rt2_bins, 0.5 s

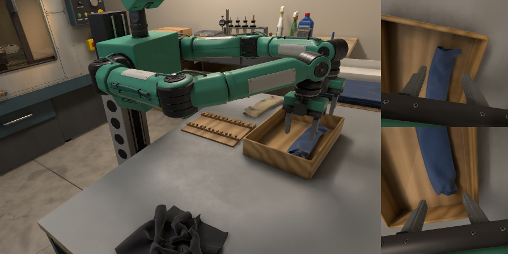R 749 -138 110, -1 -1 -100, 98 -22 0, 64. L 791 59 112, 0 -1 -100, 98 -22 1, 64. Base. Camera 794 -876 514, -45 76 -48, 87 48 -6

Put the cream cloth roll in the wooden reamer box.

0 114 144 128 127 126 124 100 115 145 128 129 127 126 100 128 128 128
